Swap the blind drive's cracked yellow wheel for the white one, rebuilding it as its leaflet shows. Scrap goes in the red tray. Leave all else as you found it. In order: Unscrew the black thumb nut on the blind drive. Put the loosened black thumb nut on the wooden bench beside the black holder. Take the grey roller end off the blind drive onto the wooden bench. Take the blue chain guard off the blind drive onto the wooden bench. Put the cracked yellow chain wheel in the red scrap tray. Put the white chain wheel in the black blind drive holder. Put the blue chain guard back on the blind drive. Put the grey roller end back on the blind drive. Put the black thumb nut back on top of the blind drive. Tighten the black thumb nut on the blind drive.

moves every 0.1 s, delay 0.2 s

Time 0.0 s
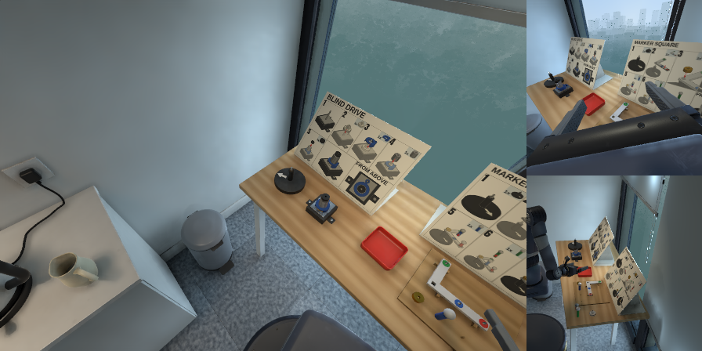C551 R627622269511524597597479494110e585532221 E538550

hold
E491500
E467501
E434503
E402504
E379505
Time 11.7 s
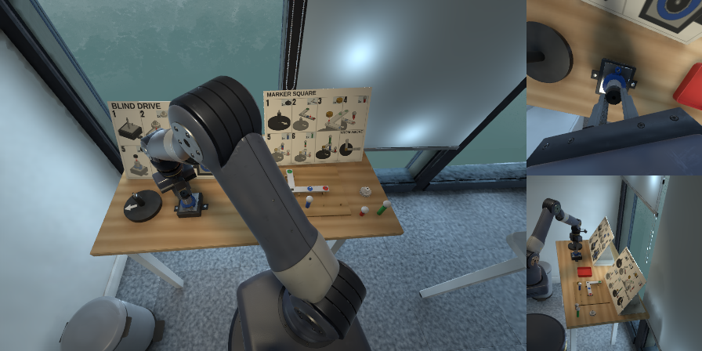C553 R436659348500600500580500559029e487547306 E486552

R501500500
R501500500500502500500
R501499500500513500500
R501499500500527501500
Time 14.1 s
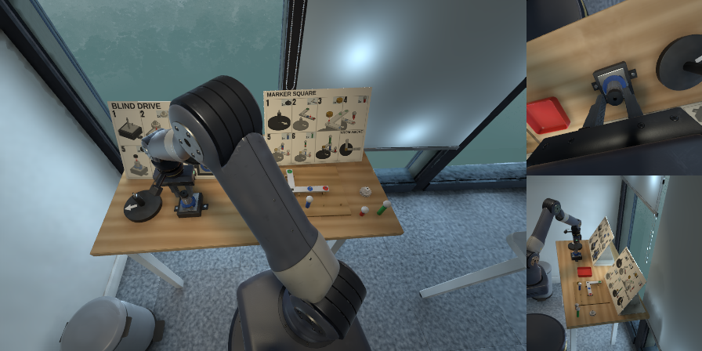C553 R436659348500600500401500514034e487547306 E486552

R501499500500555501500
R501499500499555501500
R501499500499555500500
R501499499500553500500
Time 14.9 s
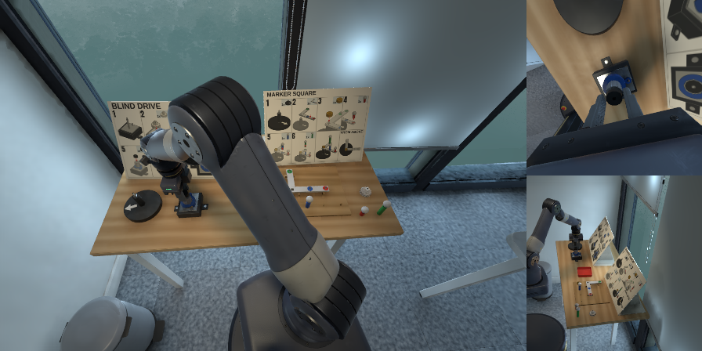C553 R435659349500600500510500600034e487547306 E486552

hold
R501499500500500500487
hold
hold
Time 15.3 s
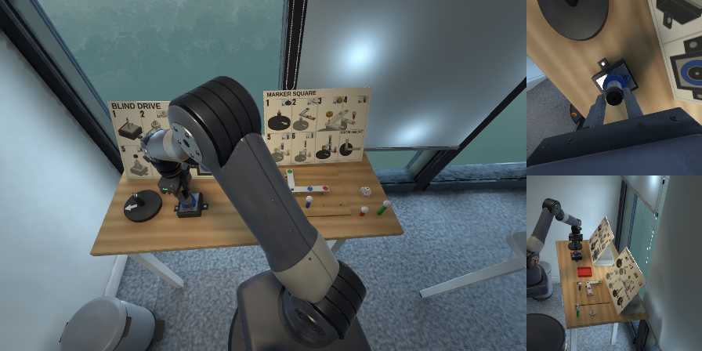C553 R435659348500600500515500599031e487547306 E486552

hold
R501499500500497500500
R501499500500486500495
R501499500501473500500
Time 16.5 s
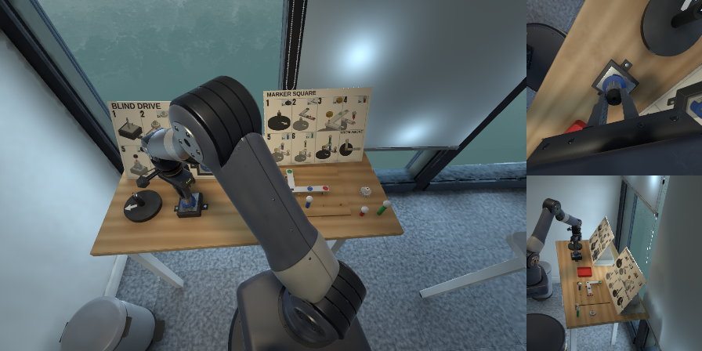C553 R435659348500600499405500530025e487547306 E486552

R501498500501446500500
R501498500501446500500
R501498500501445500500
R502498500501445500500
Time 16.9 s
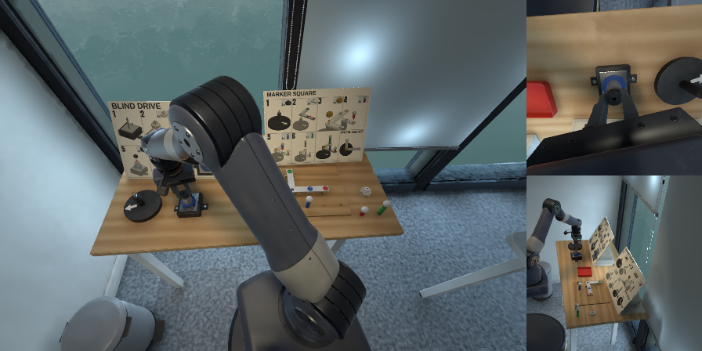C553 R435659348500600499413500450025e487547306 E486552

R502498500501445500500
R502498500501445500500
R502498500501444500500
R502498500502445500500
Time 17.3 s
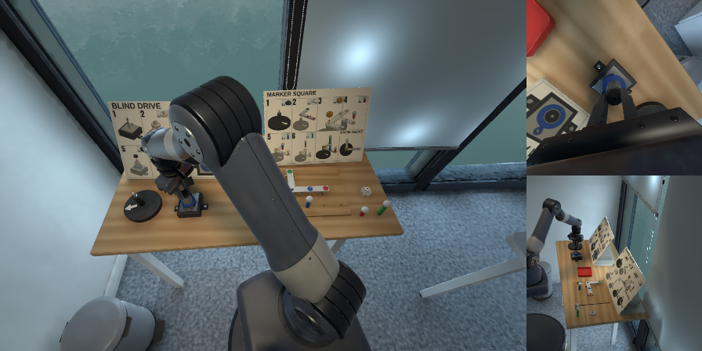C553 R435659348500600499479499402025e487547306 E486552

R502498500502446500500
R502498500501445500500
R502498500501445499500
R502497500502445500500
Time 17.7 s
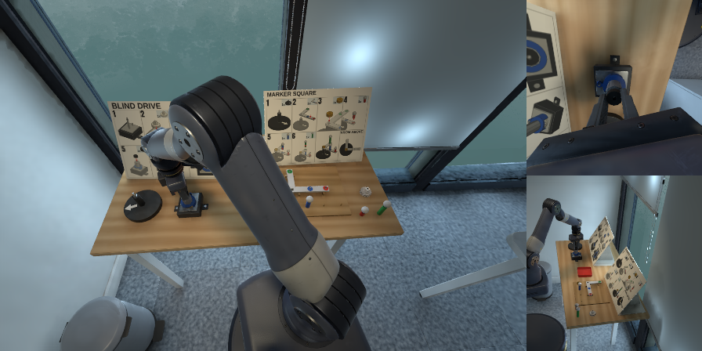C553 R435659348500600499559499419025e487547306 E486552

R502497500502445500500
R502497500502445500500
R502497500501445500500
R502497500501446500500
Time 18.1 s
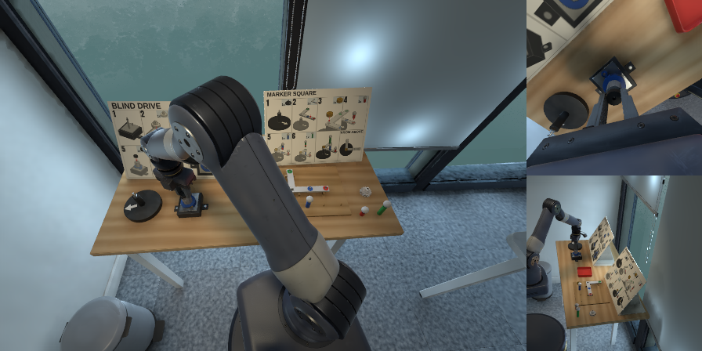C553 R435659348500600499599500488025e487547306 E486552

R502497500501455500500
R502497500501466500500
R502497500501480500500
hold
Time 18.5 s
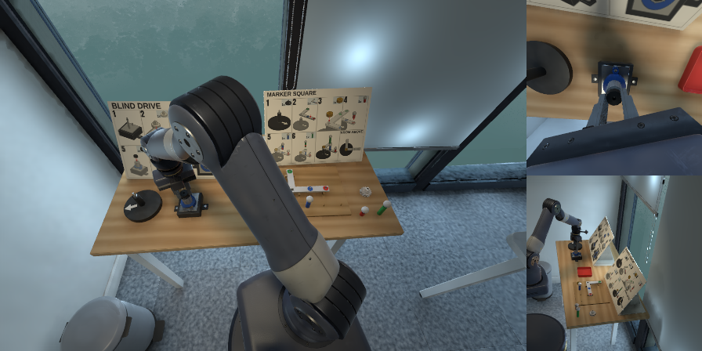C553 R435659348500600499585500553025e487547306 E486552

hold
hold
R501499499500500500500
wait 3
R501499500500500500515
R501499500500500500509
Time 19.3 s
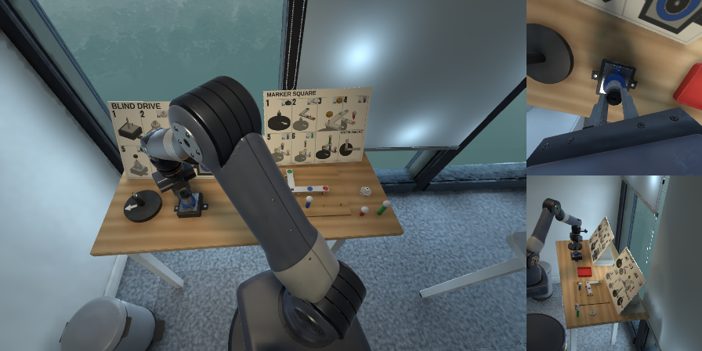C553 R435659348500600499581500559025e487547306 E486552

hold
hold
R501499499501506500500
R502498499501518500500
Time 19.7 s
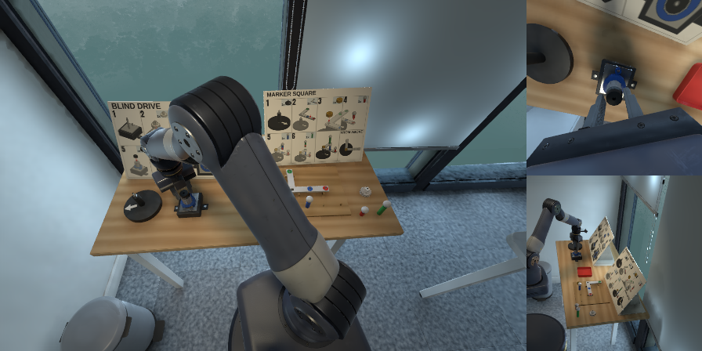C553 R435659348500600499581500559034e487547306 E486552

R502497500500532500500
R501498500500544501500
R501499500500552501500
R501499499499555501500
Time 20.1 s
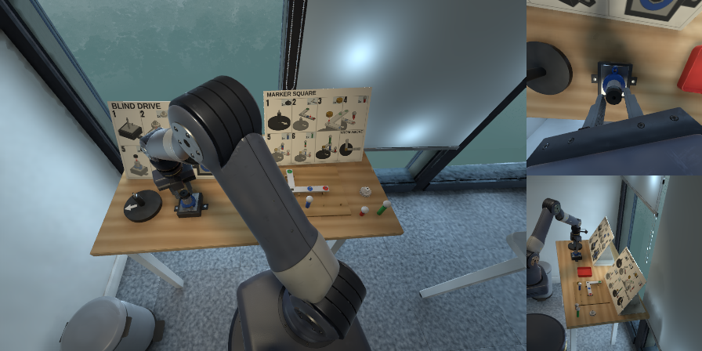C553 R435658349501600500596499527034e487547306 E486552

R501500500499555501500
R501500500499555500500
R501499500499555500500
R501499499500555500500
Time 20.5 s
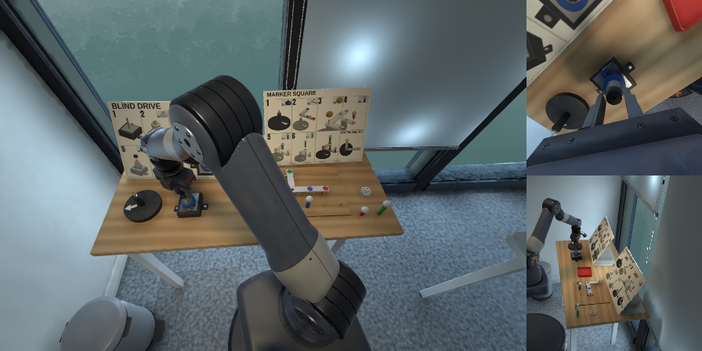C553 R435659348500600500585500448034e487547306 E486552

R501499499500555501500
R501499499499555501500
R501499500499555501500
R501500500499555500500
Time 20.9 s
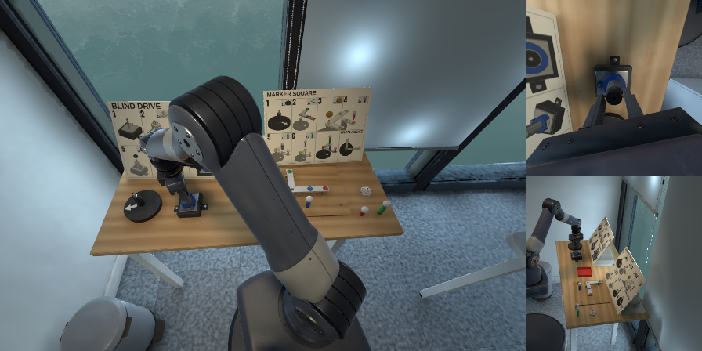C553 R435658348500600500519500402034e487547306 E486552

R501500500499555500500
R501499500500555501500
R502499500500554501500
R501499499499554501500
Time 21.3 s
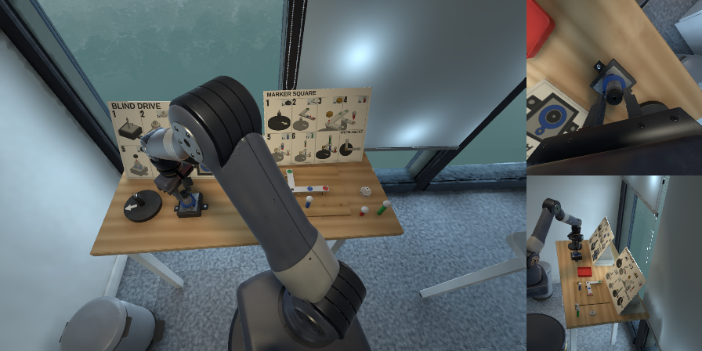C553 R435659349500600500440500420034e487547306 E486552

R501500499499555500500
R501500500499556500500
R501499500500555501500
R501499500500555501500
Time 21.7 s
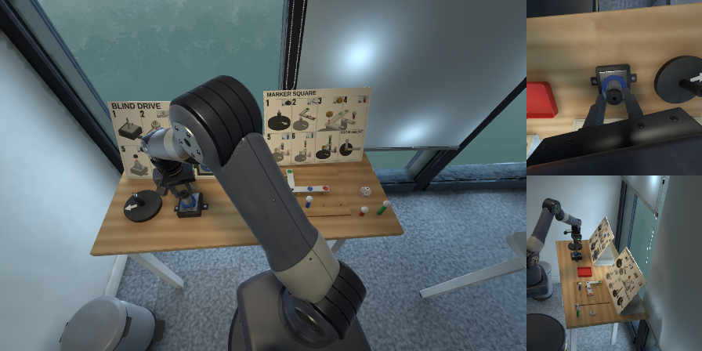C553 R435659348500600500400500491034e487547306 E486552

R501499499499555501500
R501500499499555501500
R501499500500554500500
R501499500500555500500
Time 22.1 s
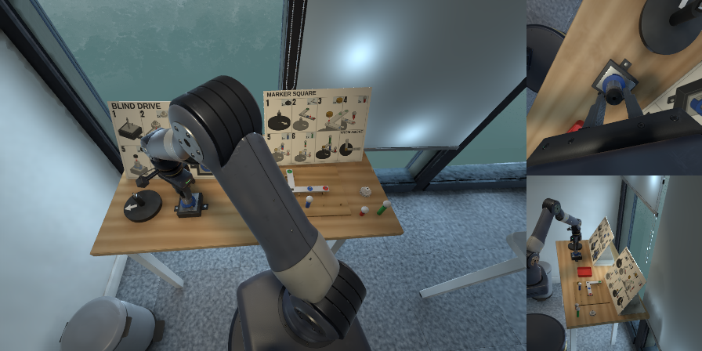C553 R435659348500600500426500568034e487547306 E486552

R501500500499551501500
R502500499499543501500
R501499499500530500500
R501499500500515500500
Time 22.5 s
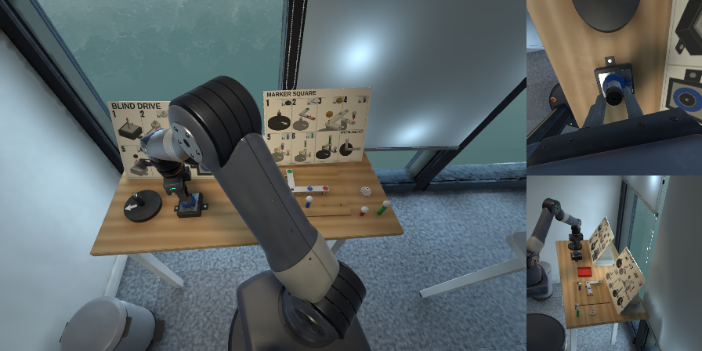C553 R435659349500600500496500600034e487547306 E486552

R501499500
hold
R501499499500499500487
hold
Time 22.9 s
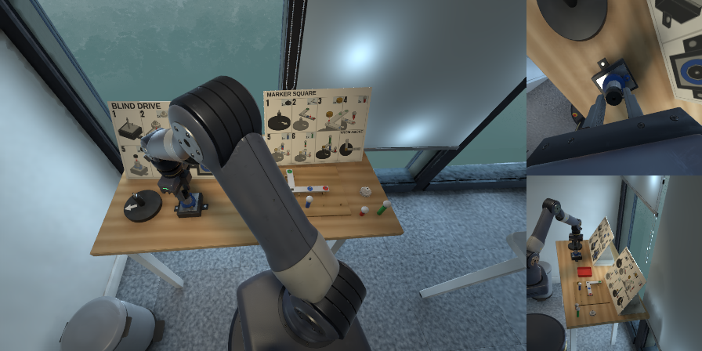C553 R435659349500600500516500599034e487547306 E486552

hold
R501499500
R501499500501495500500
R501499500501483500495
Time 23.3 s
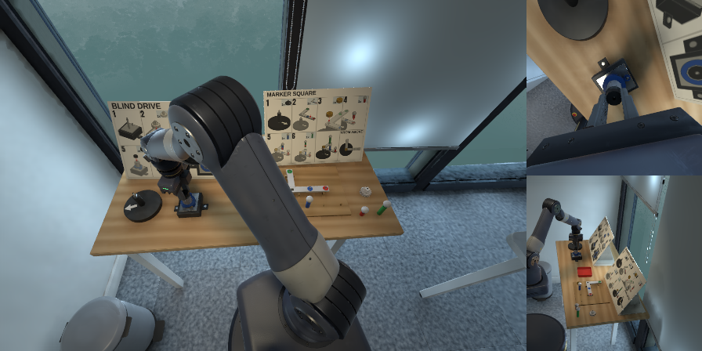C553 R435659348500600500516500599025e487547306 E486552

R501499500500469500500
R501499500501456500500
R501499500501448500500
R501499500501445500500
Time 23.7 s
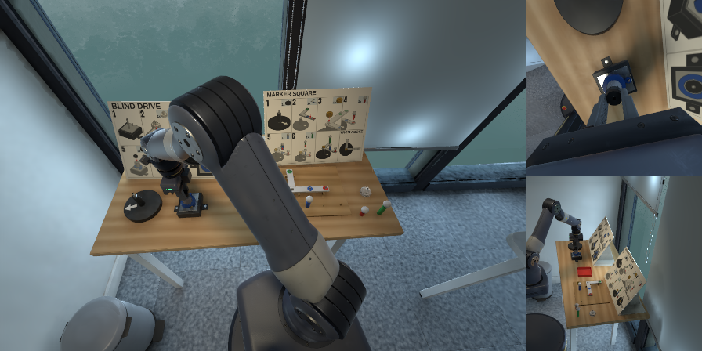C553 R435659348500600500482500598025e487547306 E486552

R501498500501444500500
R501498500501446500500
R501498500502446500500
R501498499502445500500
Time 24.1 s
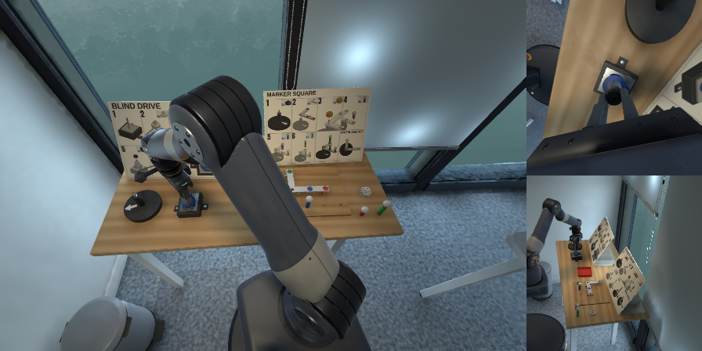C553 R435659348500600499415500553025e487547306 E486552

R501498499501444500500
R501498499501446500500
R502498499501445500500
R502498499501445500500
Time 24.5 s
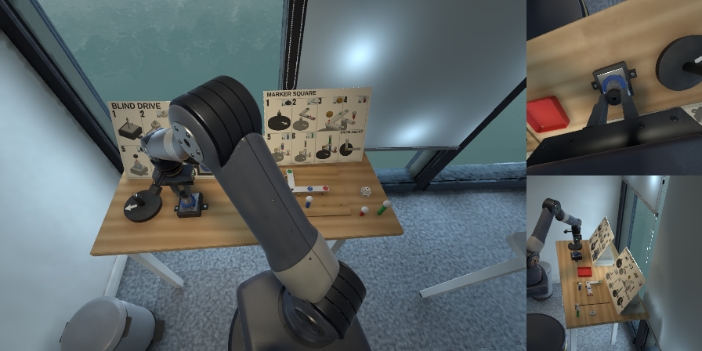C553 R435659348500600500404500473025e487547306 E486552

R502498499501446500500
R502498499501445499500
R502498499501445499500
R502498500501445499500
